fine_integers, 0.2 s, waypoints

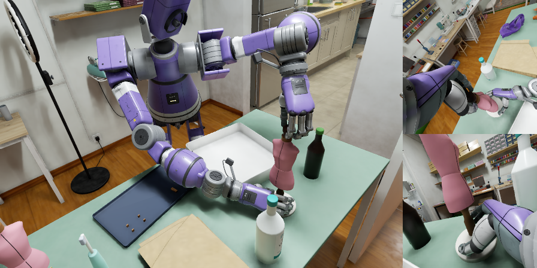R 539 299 32, -23 82 -52, 88 40 25, 64, tips 16 8 124, 21 87 125, 4 87 125, -12 87 122. L 545 293 296, -18 1 -98, -98 4 18, 30, tips 15 -24 124, 21 -69 125, 4 -69 125, -13 -70 122. Base. Camera 1062 21 661, -83 7 -55, 15 99 -9
53907,29894,3159,-10942,-19910,-9106,6370,1614,834,12417,2140,8695,12519,358,8714,12544,-1245,8723,12177,54492,29346,29629,20833,-21774,-1982,2976,1481,-2438,12398,2124,-6895,12522,368,-6933,12516,-1254,-7012,12188,0,0,0

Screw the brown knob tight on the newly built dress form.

53835,29698,2265,-10958,-20106,-9166,6856,-205,343,12124,2136,8712,12518,361,8730,12546,-1285,8669,12195,54751,29478,29529,25465,-15614,-1436,2942,1462,-2423,12398,2121,-6840,12520,370,-6938,12513,-1251,-7051,12185,0,-7,-3
